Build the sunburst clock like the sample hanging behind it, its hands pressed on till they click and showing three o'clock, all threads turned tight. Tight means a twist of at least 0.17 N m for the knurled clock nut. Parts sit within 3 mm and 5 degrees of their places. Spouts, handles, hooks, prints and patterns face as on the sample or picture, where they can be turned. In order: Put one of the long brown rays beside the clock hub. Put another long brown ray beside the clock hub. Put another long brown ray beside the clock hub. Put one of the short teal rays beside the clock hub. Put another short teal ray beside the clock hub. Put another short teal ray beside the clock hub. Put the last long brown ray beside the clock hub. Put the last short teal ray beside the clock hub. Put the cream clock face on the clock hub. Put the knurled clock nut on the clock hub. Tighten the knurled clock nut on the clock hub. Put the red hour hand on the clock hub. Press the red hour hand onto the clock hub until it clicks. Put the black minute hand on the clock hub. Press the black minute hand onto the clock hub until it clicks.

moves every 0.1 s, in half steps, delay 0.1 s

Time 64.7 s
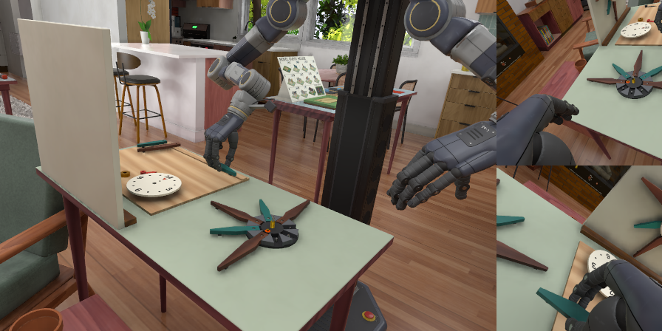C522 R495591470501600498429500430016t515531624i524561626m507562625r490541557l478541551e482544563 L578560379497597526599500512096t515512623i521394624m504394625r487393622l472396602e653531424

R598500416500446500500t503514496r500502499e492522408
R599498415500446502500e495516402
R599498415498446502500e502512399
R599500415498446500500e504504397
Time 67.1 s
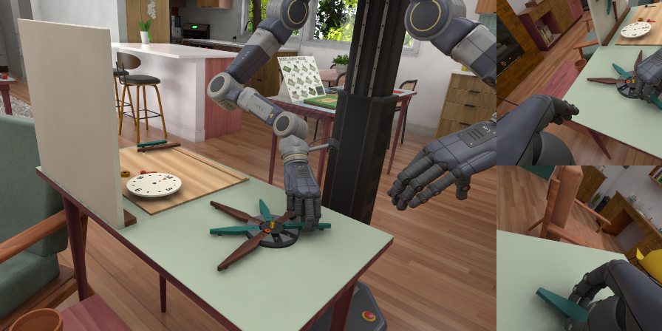C522 R542606427505599488514487402016t515531624i524561626m507562625r490543556l478541551e488550523 L578560379497597526599500512096t515512623i521394624m504394625r487393622l472396602e653531424

R502502498516500503500
hold
R500498502500500500500
hold
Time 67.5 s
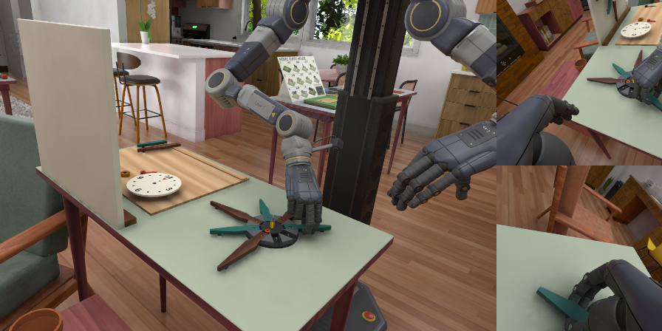C522 R542607427503600497514497401016t516531624i524561626m507562625r490543556l478541551e487547515 L578560379497597526599500512096t515512623i521394624m504394625r487393622l472396602e653531424

Rt502511497i499493498m499496498
R500498502t501504499i500498499m500499499
Rt500499500i500501500m500501500
R499496504t500498500i500502500m500502500e495492493
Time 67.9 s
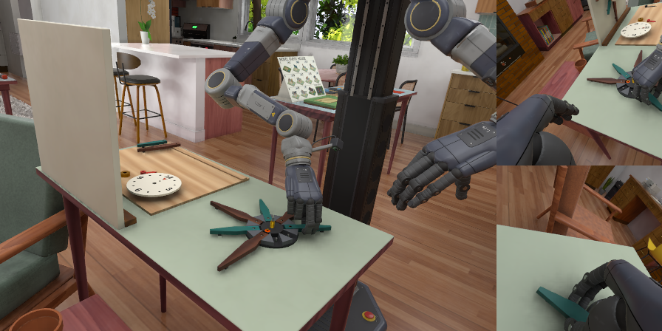C522 R542607427503600497514497401018t516529624i524562626m507562625r490543556l478541551e487547515 L578560379497597526599500512096t515512623i521394624m504394625r487393622l472396602e653531424

R499492504t500497500i500503500m500503500e493492493
R500480502t500496500i500504500m500504500
R497464506500502500500t500489500i500513500m500512501r500500503l500500503
R480446525500518500500t500491500r500499504l500499503
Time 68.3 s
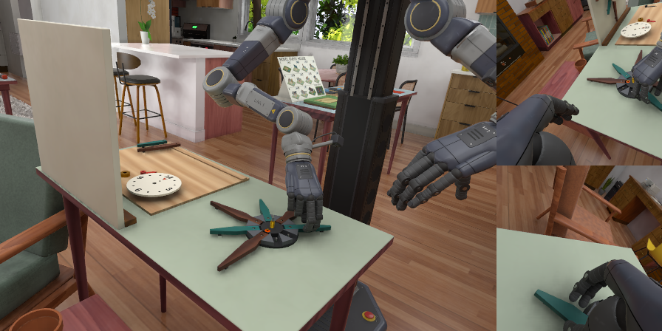C522 R542604427503600497514497401025t516526624i524566626m507566625r490543556l478541551e486545514 L578560379497597526599500512096t515512623i521394624m504394625r487393622l472396602e653531424

R460436548500538500500i499508500r500498507l501498506
R438448573502550500500t499498500r500499504e500522577
R422470593502556502500r500501503l500500503e503522596
R415488600502558502500r500500502l500500502e506518602
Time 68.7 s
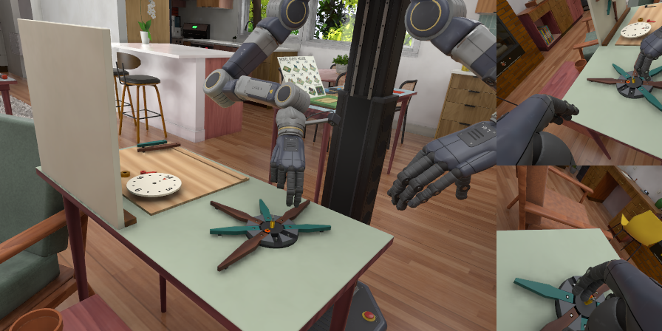C522 R529592442502600497478497402043t515518624i523576626m507576626r490541563l479540557e485550532 L578560379497597526599500512096t515512623i521394624m504394625r487393622l472396602e653530424

R415496600502560500500e505508598
R415500600502560500500e500494591
R415502600504558501500r500499501l500500501e495484584
R413502600504558501500r500499501
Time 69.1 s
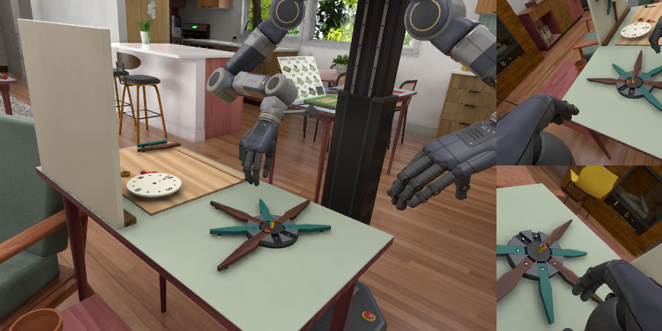C522 R512591461501600496442498418043t515518625i523576626m507576626r490541564l479539559e485550548 L578560379497597526599500512096t515512623i521394624m504394625r487393622l472396602e653531424

R413500600502560500500r500499501
R415500600502560500500r500500501
R415502602504558501500
R413502602504558501500
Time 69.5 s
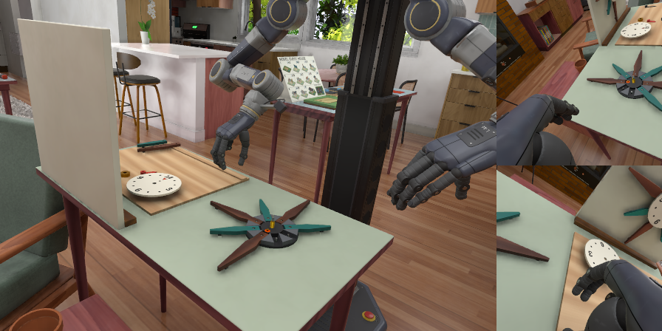C522 R493591482500600497412499452043t515518625i523576626m507576626r490540566l478539559e485544567 L578560379497597526599500512096t515512623i521394624m504394625r487393622l472396602e653531424

R413500600502558500500
R415500598502558500500e521468560
R415500598502558500500e509462548
R415500598502558500500e495454542
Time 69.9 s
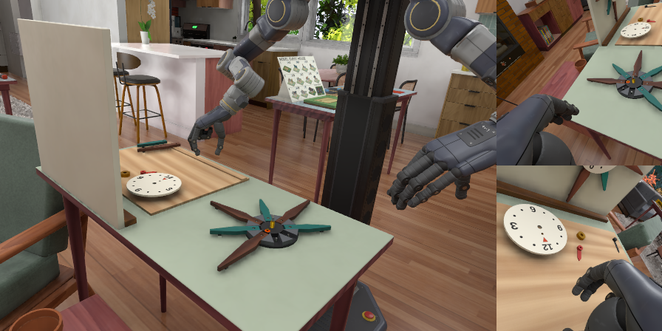C522 R472591507499600499400499500043t515518625i523576626m507576626r490540566l478539559e490534586 L578560379497597526599500512096t515512623i521394624m504394625r487393622l472396602e653530424

R415500598502558498500e502462537
R415500598502558498500e511470532
R415500598500558500500e504468525
R415500598500558500500e505480517
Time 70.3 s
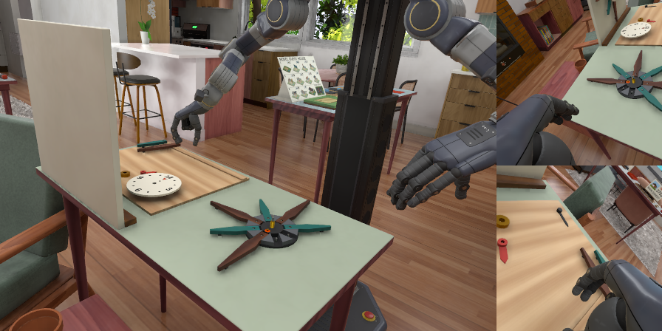C522 R453592528500600499410500544043t515518625i523576626m507576626r490540566l478539559e491526593 L578560379497597526599500512096t515512623i521394624m504394625r487393622l472396602e653530424

R418504596502558500500e511500508
R423516589502554500500e507512497
R433528576500548500500e500516488
R461534544500530500500e496518485
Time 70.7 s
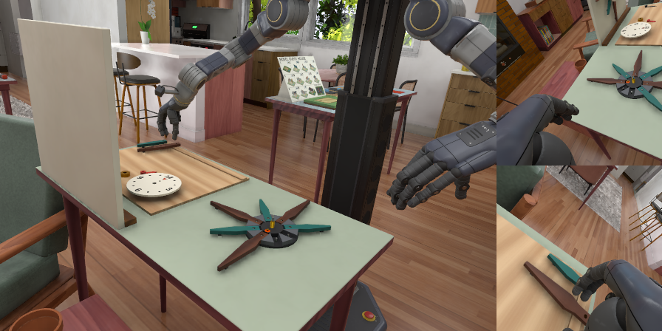C522 R436595548501600500436501577043t515518625i523576626m507576626r490540566l478539559e492528593 L578560379497597526599500512096t515512623i521394624m504394625r487393622l472396602e653530424

R487534516502512500500e498516488
R499520504
R502504500500500502500
hold
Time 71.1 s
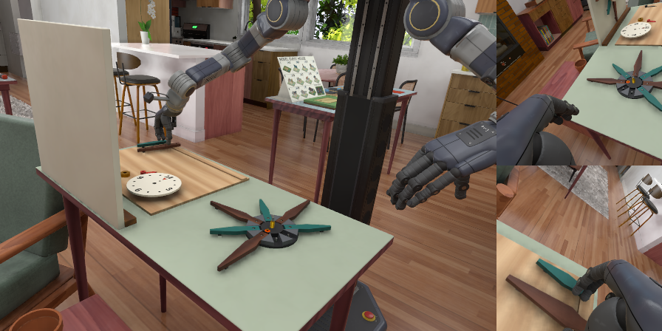C522 R434600550501600500440500580043t515518625i523576626m507576626r490540566l478539559e492530592 L578560379497597526599500512096t515512623i521394624m504394625r487393622l472396602e653530424

hold
R504512501t500505500i500495500m500495500
R504524499i500494500m500494500
R504526499t500505500i500494500m500494500
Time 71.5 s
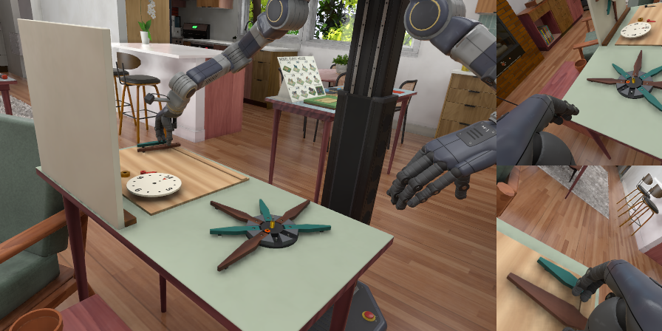C522 R434603550500600500440500580036t515521625i523572626m507572626r490540566l478539559e493531591 L578560379497597526599500512096t515512623i521394624m504394625r487393622l472396602e653530424

R502520500t500505500i500494500m500494500
R502510502t500504500i500494500m500494500
Rt500505500i500493500m500494500
Rt500505500i500493500m500494500
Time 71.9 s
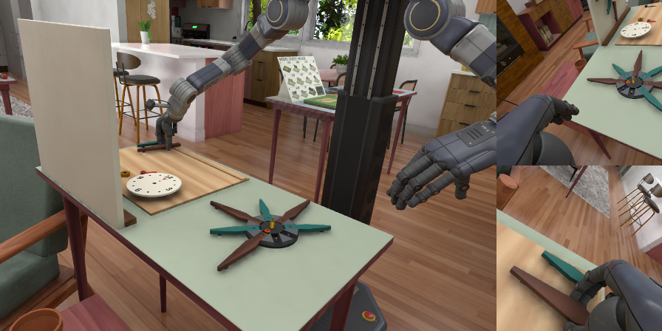C522 R434605550500600500440500580025t515526625i523565626m507565626r490540566l478539559e493532590 L578560379497597526599500512096t515512623i521394624m504394625r487393622l472396602e653530424

Rt500501500i500498500m500497500
Rt501506498i500497498m500497498
Rt501513496i499495497m499496497r500500497l501500498
R500498500t502517495i499493497m499494497
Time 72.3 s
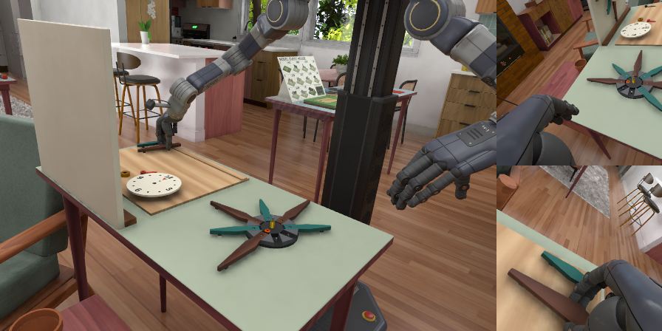C522 R434605550500600500440500580022t515526624i524564625m507563625r490540565l479539559e493532590 L578560379497597526599500512096t515512623i521394624m504394625r487393622l472396602e653530424

R500484500r500500497l501500497
R505466497t501514496i499492498r500500497e493486507
R522448477500488500500l500500498e492478511
R540438452500476500500r500500497l500500498e492480509
